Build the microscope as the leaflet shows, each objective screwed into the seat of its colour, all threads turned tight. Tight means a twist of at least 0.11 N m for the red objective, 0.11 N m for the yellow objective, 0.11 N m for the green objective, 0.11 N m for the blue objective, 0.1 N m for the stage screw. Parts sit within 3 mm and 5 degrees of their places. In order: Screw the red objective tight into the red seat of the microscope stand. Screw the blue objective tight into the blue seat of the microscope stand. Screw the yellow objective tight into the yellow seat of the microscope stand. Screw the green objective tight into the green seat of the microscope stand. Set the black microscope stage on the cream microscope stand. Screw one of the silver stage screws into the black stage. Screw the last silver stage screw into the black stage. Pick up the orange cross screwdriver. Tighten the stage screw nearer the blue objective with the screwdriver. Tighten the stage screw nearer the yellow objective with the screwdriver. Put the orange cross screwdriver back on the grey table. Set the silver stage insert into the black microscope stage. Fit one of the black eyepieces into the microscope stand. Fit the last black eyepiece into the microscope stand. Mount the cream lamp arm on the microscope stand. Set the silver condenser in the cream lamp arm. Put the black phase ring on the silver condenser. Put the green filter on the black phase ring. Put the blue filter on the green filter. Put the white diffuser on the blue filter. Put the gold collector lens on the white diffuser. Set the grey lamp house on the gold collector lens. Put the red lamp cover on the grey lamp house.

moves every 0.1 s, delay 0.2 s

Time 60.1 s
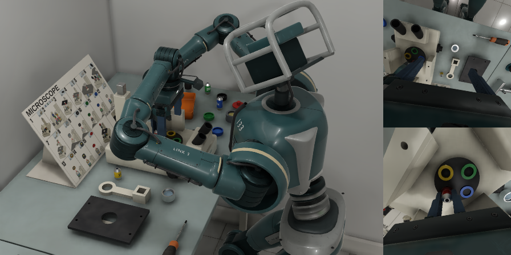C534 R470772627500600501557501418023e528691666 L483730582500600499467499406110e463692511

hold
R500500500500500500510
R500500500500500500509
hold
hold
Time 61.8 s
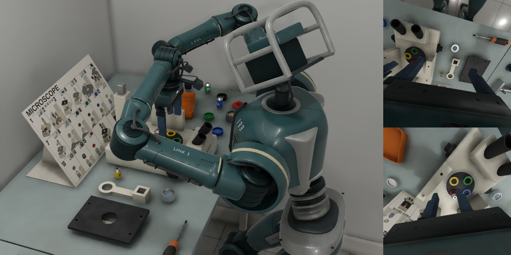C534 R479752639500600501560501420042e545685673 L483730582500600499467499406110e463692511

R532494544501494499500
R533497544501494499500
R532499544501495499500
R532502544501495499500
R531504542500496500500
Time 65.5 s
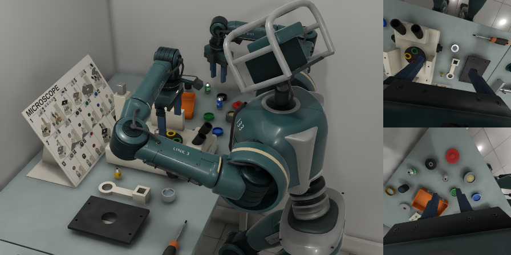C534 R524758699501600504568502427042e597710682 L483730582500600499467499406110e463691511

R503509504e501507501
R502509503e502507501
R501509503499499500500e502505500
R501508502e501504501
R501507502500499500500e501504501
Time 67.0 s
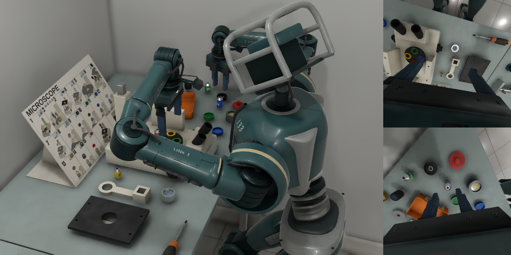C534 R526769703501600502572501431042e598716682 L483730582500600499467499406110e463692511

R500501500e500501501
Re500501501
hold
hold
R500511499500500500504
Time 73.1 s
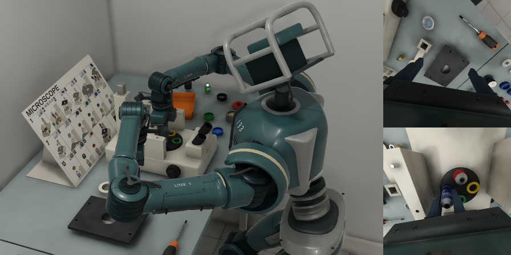C534 R475769615500600501523499597023e526722670 L460752547499600499506499400110e464704472

hold
R500502500
hold
hold
R500502500500523500500
R500502500500545500500
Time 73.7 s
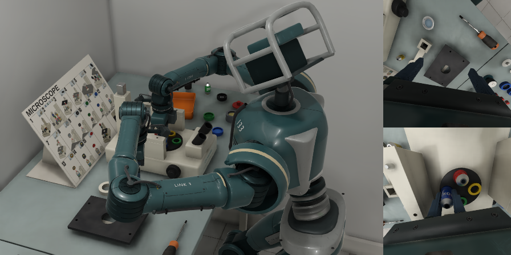C534 R475771615499600501523499597023e526723670 L460752547499600499506499400110e464704472

R500502500500555500500
R500502501500556500500
R501502501500557500500
R501502501500557500500
R501502501500556500500
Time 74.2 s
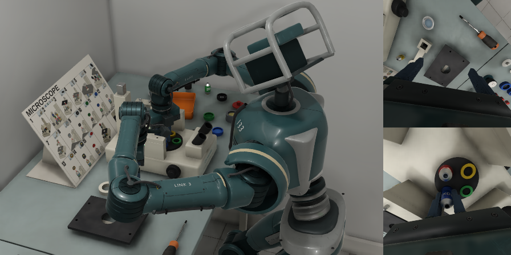C534 R475771615499600501587500550023e526723670 L460752547499600499506499400110e464704472

R501502501500556500500
R501502501500556500500
R501502501500556500500e501499501
R501502501500557500500
R501502501500557500500
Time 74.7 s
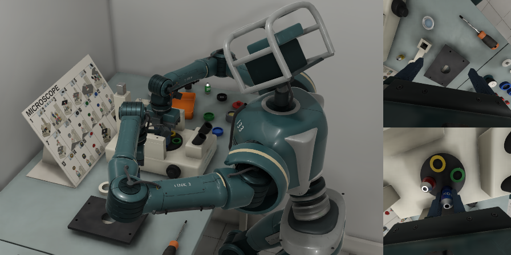C534 R475771615499600501588501453023e526725670 L460752547499600499506499400110e464704472

R501502500500557501500
R502502500500557501500
R502502500500557501500
R502502500500556500500
R502502500500556500500
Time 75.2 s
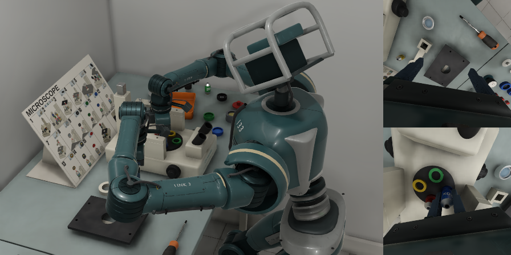C534 R475771615499600501505501400023e526725670 L460752547499600499506499400110e464704472

R502502500500557500500
R502502500500557500500
R502502500500556500500
R501502500500555500500
R501502499500556500500
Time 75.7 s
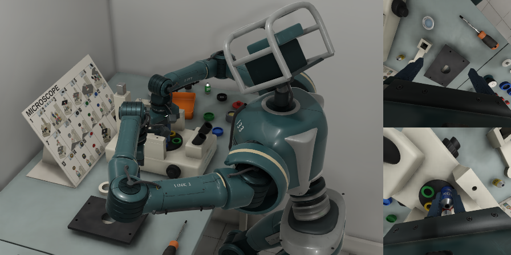C534 R475771616499600502417500444023e526726669 L460752547499600499506499400110e464704472

R501502499500556501500
R501502499500553501500e501499501
R501502500500534500500
R501502500500514500500
hold
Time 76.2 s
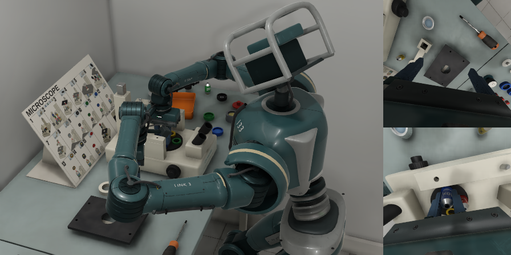C534 R475771616499600502407499536023e526727669 L460752547499600499506499400110e464705472

hold
R500500500
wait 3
R500501500500499500510
R501502500500494500509
R501502500500475500500
R500501500500456500500
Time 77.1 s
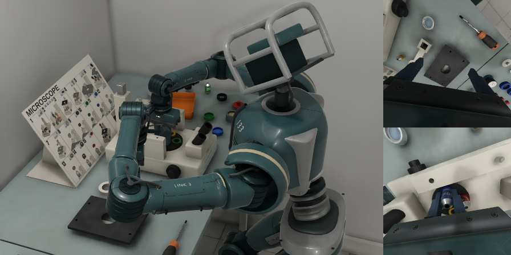C534 R475771616500600501408499540028e526727669 L460752547499600499506499400110e464705472

R500500500500447500500
R500499500500444500500
R500499500500444500500
R500500500500444500500
R500500500500444500500
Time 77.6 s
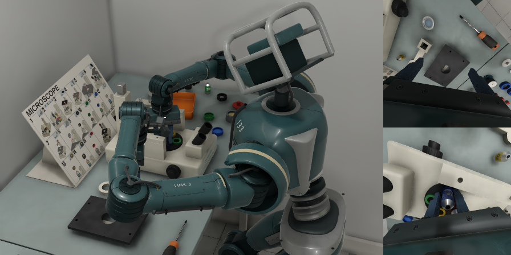C534 R475771615499600501405500468032e526727670 L460752547499600499506499400110e464705472

R500500500500443500500
R500500500500444500500
R500500500500444500500e500496500
R500500500500444500500
R500500500500444500500
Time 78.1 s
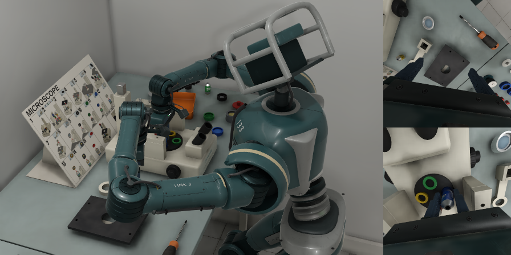C534 R475771615499600501478501402032e526726670 L460752547499600499506499400110e464705472

R500501500500444500500
R500500500500443500500
R500500500501443500500
R500500500501444500500
R500500499500444500500
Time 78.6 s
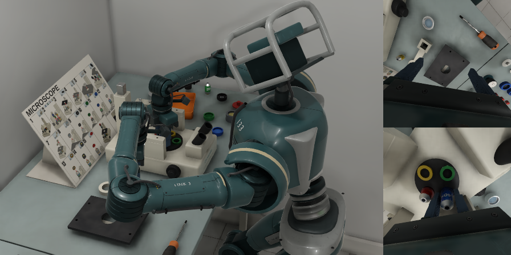C534 R475771615499600501572501431032e526725670 L460752547499600499506499400110e464704472

R500500500500444500500
R500500500500444500500
R500500500500444499500
R500500500500443499500e499494500
R499500500500444500500
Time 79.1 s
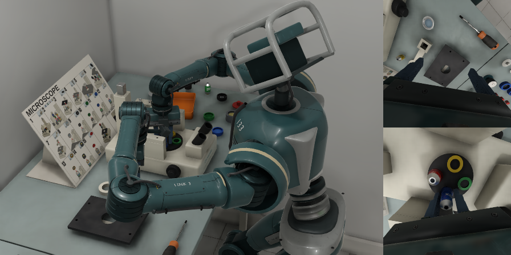C534 R475771615499600501597501525032e526724670 L460752547499600499506499400110e464704472

R499500500500444500500
R500499500500444500500
R500500500500444500500
R500500500500444500500
R500500500501444500500
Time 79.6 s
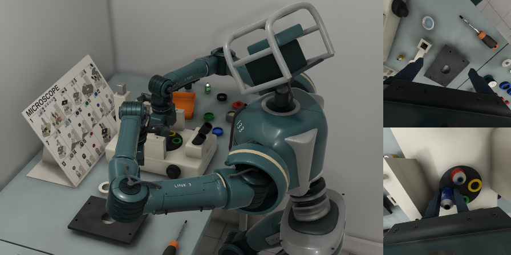C534 R475771615499600501528499596032e526723670 L460752547499600499506499400110e464705472

R500500500501448500500
R500500500500467500500
R500500500500487500500
hold
hold
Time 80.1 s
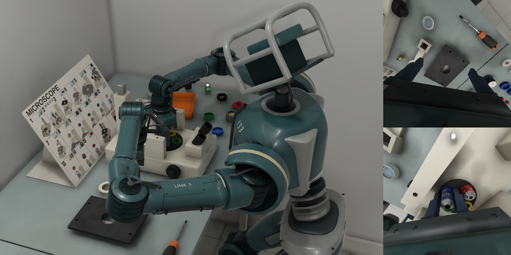C534 R475771615499600501443498582032e526723670 L460752547499600499506499400110e464705472

R500500500500502500468
R500500500500506500500
R500500500500524500500
R500500500500544500500
R500500500500554500500
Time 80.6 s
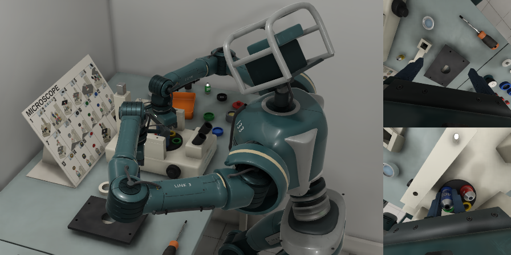C534 R475771615499600501444498583024e526723670 L460752547499600499506499400110e464705472

R500500500500555500500e501499501
R500500500500557500500
R500500500500557501500
R500500500500557501500
R500500500500556501500
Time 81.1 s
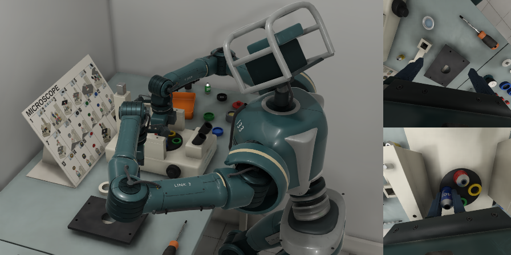C534 R475771615500600502532499595023e526723670 L460752547499600499506499400110e464704472

R500500500500556501500
R500500500500556500500
R500500500500555500500e501500501
R500500500500555501500
R501500500500556501500
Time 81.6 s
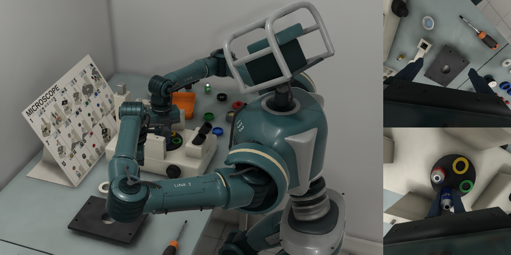C534 R475771615500600502598500521023e526724670 L460752547499600499506499400110e464704472

R501500500500557501500
R501500500500555501500
R501500500500555501500
R501500500500556501500e501499501
R501500500500556501500
